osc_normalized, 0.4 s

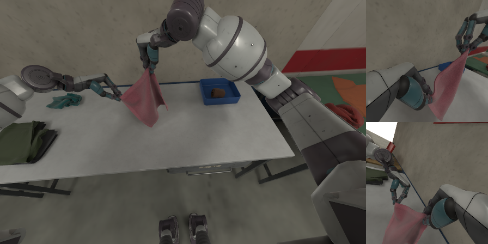R 646 83 1202, 10 21 -97, 72 66 22, 0, tips 20 49 154, 31 63 155, 7 63 154. L 635 263 1073, -16 -60 -78, -94 34 -6, 0, tips 22 -46 153, 31 -63 155, 6 -51 149. Base. Head -6 54. Camera 156 -7 1486, 58 -6 -81, -10 -100 0

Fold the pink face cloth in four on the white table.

[-0.032, -0.081, -0.170, 0.004, 0.052, -0.332, 1.00, 0.000, 0.000, 0.000, 0.000, 0.000, 0.000, 0.000, 0.000, 0.000, -0.031, 0.049, 0.093, 0.278, -0.097, 0.210, 1.00, 0.000, 0.000, 0.000, 0.000, 0.000, 0.000, 0.000, 0.000, 0.000, 0.000, 0.000, 0.000, 0.000, 0.000]
